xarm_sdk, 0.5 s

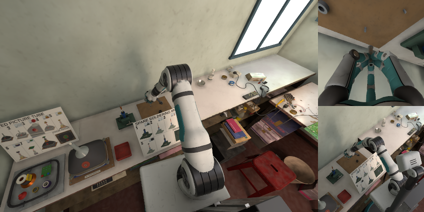R 758 63 130, 43 31 -85, 16 90 41, 10, tips 0 -14 145, 13 -4 145, 8 10 145, -8 10 145, -12 -4 145. Base. Camera 18 166 942, 61 -17 -77, -27 -96 0
arm.set_servo_cartesian([757.5, 63.1, 130.2, 153.9, 19.6, 160.6])
arm.set_gripper_position(56)
arm.move_thumb(0.0, -13.6, 144.7)
arm.move_index(12.6, -4.3, 145.1)
arm.move_middle(7.9, 10.5, 144.7)
arm.move_ring(-7.7, 10.3, 145.2)
arm.move_little(-12.4, -3.8, 144.6)
base.move(0.0, 0.0, 0.0)

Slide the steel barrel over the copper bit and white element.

arm.set_servo_cartesian([729.8, 130.8, 217.6, 162.3, 16.1, 175.5])
arm.set_gripper_position(0)
arm.move_thumb(0.0, -8.6, 142.8)
arm.move_index(3.6, -2.2, 140.1)
arm.move_middle(3.9, 5.5, 141.7)
arm.move_ring(-2.6, 4.3, 141.1)
arm.move_little(-6.4, -1.7, 141.6)
